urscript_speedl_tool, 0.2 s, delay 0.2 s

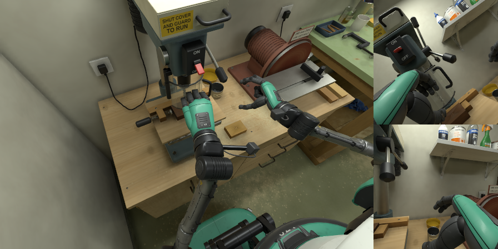R 202 499 439, -62 64 45, 12 -50 86, 75, tips 15 2 125, 24 91 125, 6 92 126, -10 40 66, -21 40 59. L 34 445 338, -13 70 70, 12 71 -69, 41, tips 15 -18 124, 21 -76 125, 4 -73 125, -12 -76 122, -27 -78 109. Camera 771, 0 85 53, 100 1 0

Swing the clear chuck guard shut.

speedl(in_tool([-0.002, 0.001, 0.000, 0.00, 0.00, 0.00]), a=5) # right
rq_move(57) # right
set_thumb([0.000, 0.000, 0.000]) # right
set_index([0.000, 0.000, 0.000]) # right
set_middle([0.000, 0.000, 0.000]) # right
set_ring([0.000, 0.000, 0.000]) # right
set_little([0.000, 0.000, 0.000]) # right
speedl(in_tool([0.001, 0.029, -0.028, -0.11, 0.08, -0.09]), a=5) # left
rq_move(139) # left
set_thumb([0.000, 0.000, 0.000]) # left
set_index([0.000, 0.000, 0.000]) # left
set_middle([-0.001, -0.008, 0.002]) # left
set_ring([0.000, 0.000, 0.000]) # left
set_little([0.000, 0.000, 0.000]) # left
